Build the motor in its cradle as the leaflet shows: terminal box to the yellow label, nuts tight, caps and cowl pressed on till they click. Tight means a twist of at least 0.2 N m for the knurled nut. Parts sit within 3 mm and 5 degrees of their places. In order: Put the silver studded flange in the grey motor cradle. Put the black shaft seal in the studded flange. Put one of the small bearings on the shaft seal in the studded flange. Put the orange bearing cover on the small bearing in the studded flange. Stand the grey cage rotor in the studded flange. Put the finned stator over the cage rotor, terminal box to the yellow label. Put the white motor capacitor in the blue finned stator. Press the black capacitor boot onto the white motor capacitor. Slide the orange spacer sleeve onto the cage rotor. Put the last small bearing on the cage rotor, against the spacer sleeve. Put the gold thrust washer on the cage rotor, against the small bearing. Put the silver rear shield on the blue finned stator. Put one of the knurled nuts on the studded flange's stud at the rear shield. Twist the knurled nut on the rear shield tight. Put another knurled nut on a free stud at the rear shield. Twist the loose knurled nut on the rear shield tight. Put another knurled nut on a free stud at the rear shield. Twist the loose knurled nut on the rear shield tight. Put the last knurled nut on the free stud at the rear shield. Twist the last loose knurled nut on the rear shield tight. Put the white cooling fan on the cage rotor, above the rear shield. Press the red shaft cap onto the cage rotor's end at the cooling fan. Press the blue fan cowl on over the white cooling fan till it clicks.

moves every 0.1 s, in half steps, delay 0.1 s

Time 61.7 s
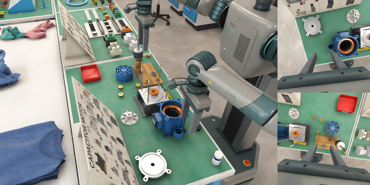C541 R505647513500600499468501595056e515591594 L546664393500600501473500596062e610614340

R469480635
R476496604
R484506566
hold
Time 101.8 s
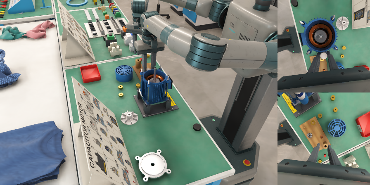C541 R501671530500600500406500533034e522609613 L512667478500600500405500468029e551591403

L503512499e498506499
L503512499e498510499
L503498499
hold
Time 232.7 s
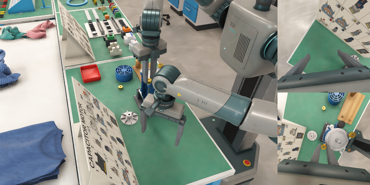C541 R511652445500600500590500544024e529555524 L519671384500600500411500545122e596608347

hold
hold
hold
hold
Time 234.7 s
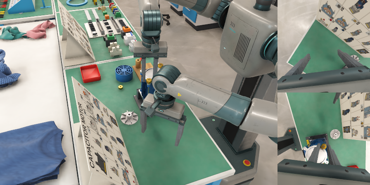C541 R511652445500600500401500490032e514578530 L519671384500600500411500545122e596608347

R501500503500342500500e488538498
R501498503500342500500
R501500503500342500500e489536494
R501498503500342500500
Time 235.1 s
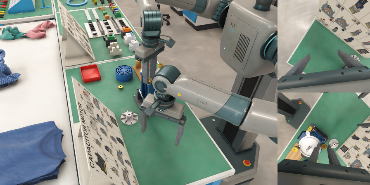C541 R511652445500600500442500418032e512583531 L519671384500600500411500545122e596608347

R501498503498342499500e491532497
R501498503498342499500
R503498503498342499500
R501500503500340500500e494530494
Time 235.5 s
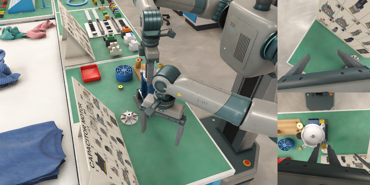C541 R511652445500600500523500403032e510588530 L519671384500600500411500545122e596608347

R501498503500340500500
R501498503500342500500
R501498503500360500500e496522499
R503498503500404500500
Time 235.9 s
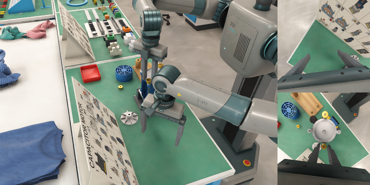C541 R511652445500600500589500454032e509593530 L519671384500600500411500545122e596608347

hold
R501498503
hold
R501498503498498499500
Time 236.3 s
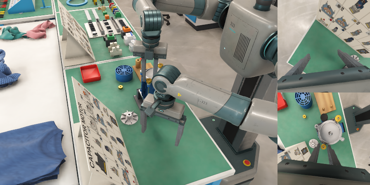C541 R511652445500600501599500484032e509594530 L519671384500600500411500545122e596608347

hold
hold
R501498503500546500468
R501498503500594500500
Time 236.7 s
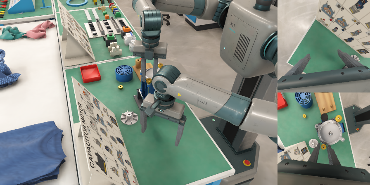C541 R511652445500600500599500484032e509594530 L519671384500600500411500545122e596608347

R501498503500634500500e504482499
R501498503499650502500
R501498503500656500500e506472500
R501498503500658500500
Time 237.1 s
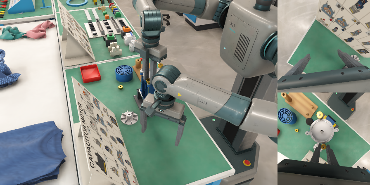C541 R511652445500600500567500426023e509592530 L519671384500600500411500545122e596608347

R501498504502658501500
R501498504502658501500e509472497
R501498504502658501500
R501498504502660501500e512468496
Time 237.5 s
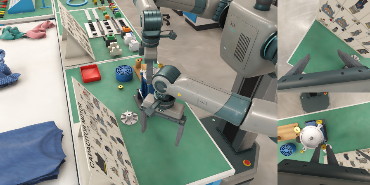C541 R511652445500600500488500401023e510588531 L519671384500600500411500545122e596608347

R501498504502660501500
R501498504502660501500e513466494
R501498504502658501500
R501498504502658501500e515464492
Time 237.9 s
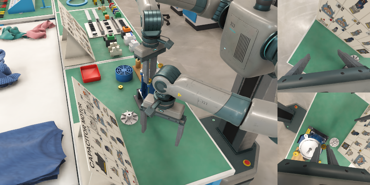C541 R511652445500600499417500444023e512583531 L519671384500600500411500545122e596608347

R501498504502658501500
R503498505500662500500e518462491
R503498505500664500500
R503498505500666500500e523456489
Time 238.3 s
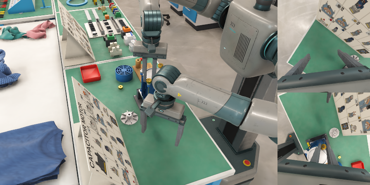C541 R511652445500600500403500526023e514577530 L519671384500600500411500545122e596608347

R503498505500666500500
R503498505500668500500e528452484
R501498504500650500500
R499496502500606500500
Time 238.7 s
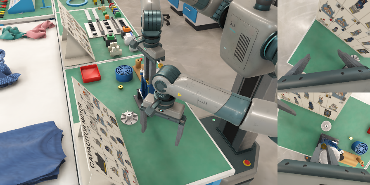C541 R511652445500600500459500591024e518570529 L519671384500600500411500545122e596608347

R499496504
hold
hold
hold
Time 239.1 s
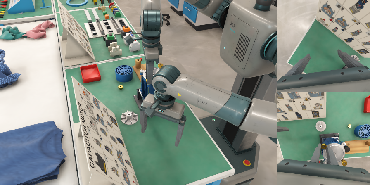C541 R511652445500600500492500600023e520566528 L519671384500600500411500545122e596608347

hold
R501496504500502500515
hold
hold
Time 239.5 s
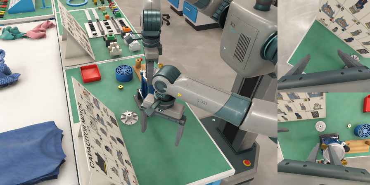C541 R511652445500600500493500600038e520566529 L519671384500600500411500545122e596608347

hold
R502496501
R501494503
R501486504
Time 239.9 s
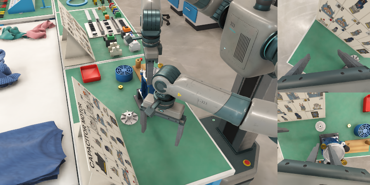C541 R511652445500600500493500600038e520566528 L519671384500600500411500545122e596608347

R497470509
R487460519500494500500
R470460540500482500500
R449474565500462500500e483508558
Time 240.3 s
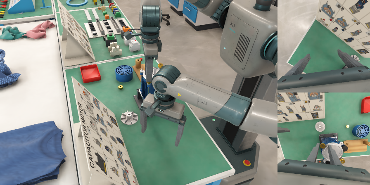C541 R510648447500600500492500600038e520565530 L519671384500600500411500545122e596608347

R427494594500434500500e468528582
R409516613500410500500e459548598
R402534623500390500500e454566605
R399552624500380500500e457578604
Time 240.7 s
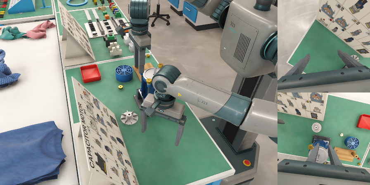C541 R498647460500600500458500591038e517567541 L519670384500600500411499545122e596608347

R405574620500374500500e461588597
R412594612499374502500e464596587
R424618595501380503500e468600570
R438636578501398503500e472602552
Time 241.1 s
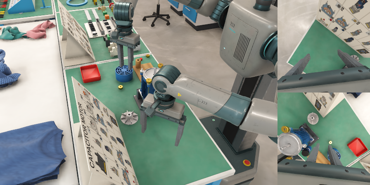C541 R483659478501600499411501545038e511580558 L519671384500600500411500545122e596608346

R458646557501430503500e477596532
R472640539e482586517
R486616523499484502500e486568504
R494586513
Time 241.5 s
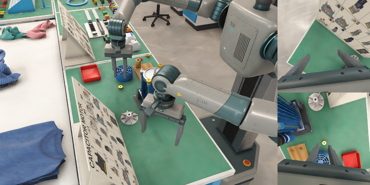C541 R476681487500600500400500509038e507594565 L519671384500600500411500545122e596608346

R498552506500498500500
R501526503
hold
hold
